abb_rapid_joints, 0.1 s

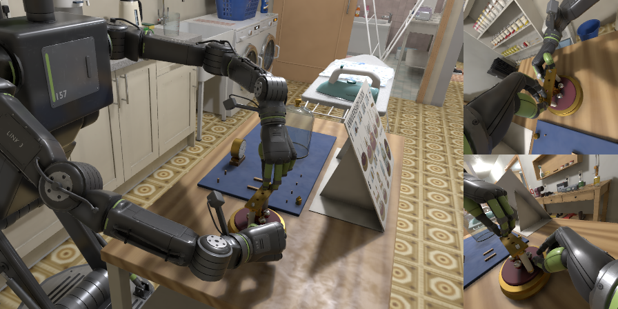R joints 57 7 -34 25 108 -60 -34, 636 -13 44, -25 80 -54, 88 42 21, 0, tips 18 37 124, 16 57 126, 6 44 75, -10 40 66, -21 39 59. L joints 82 27 -84 71 91 -55 -16, 604 69 113, 0 1 -100, -56 83 1, 5, tips 17 -38 124, 24 -59 124, 5 -58 125, -10 -42 56, -22 -42 51. Torso joints 439. Base. Camera 814 -677 596, -34 81 -47, 91 41 6
T_ROB_R: MoveAbsJ [57.4,7.0,-33.8,25.4,108.3,-60.4,-34.4], vmax, fine, tool0;
T_ROB_R: g_MoveTo 0.0;
T_ROB_R: Set_thumb [17.8,37.1,124.2];
T_ROB_R: Set_index [16.1,56.5,125.6];
T_ROB_R: Set_middle [6.1,43.7,74.8];
T_ROB_R: Set_ring [-9.8,40.1,66.4];
T_ROB_R: Set_little [-21.3,39.3,59.3];
T_ROB_L: MoveAbsJ [82.4,27.4,-83.7,71.0,91.2,-54.7,-15.6], vmax, fine, tool0;
T_ROB_L: g_MoveTo 5.4;
T_ROB_L: Set_thumb [16.8,-37.9,123.8];
T_ROB_L: Set_index [24.1,-59.0,124.1];
T_ROB_L: Set_middle [5.1,-57.6,125.4];
T_ROB_L: Set_ring [-9.7,-42.5,56.0];
T_ROB_L: Set_little [-21.8,-41.6,51.0];
Set_torso [438.9];
Set_base [0.0,0.0,0.0];

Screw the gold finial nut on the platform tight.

T_ROB_R: MoveAbsJ [57.1,6.4,-33.8,23.8,108.0,-60.2,-36.0], vmax, fine, tool0;
T_ROB_R: g_MoveTo 9.8;
T_ROB_R: Set_thumb [-1.0,25.2,124.6];
T_ROB_R: Set_index [15.8,56.7,125.7];
T_ROB_R: Set_middle [6.1,43.7,74.9];
T_ROB_R: Set_ring [-9.8,40.9,66.0];
T_ROB_R: Set_little [-21.1,39.3,59.3];
T_ROB_L: MoveAbsJ [81.7,25.7,-81.6,66.9,95.5,-57.8,-26.2], vmax, fine, tool0;
T_ROB_L: g_MoveTo 0.0;
T_ROB_L: Set_thumb [12.8,-57.9,115.8];
T_ROB_L: Set_index [22.3,-52.4,121.3];
T_ROB_L: Set_middle [5.1,-45.6,119.4];
T_ROB_L: Set_ring [-9.9,-41.9,56.6];
T_ROB_L: Set_little [-21.5,-41.6,50.9];
Set_base [-0.1,0.0,0.0];
